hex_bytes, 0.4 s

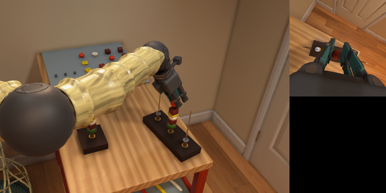R 148 622 855, 43 86 28, 55 0 -83, 25. Base. Camera 803, 3 59 81, 100 -5 0

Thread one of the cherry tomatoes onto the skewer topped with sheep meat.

7CD7FB850800800800C9C800800800
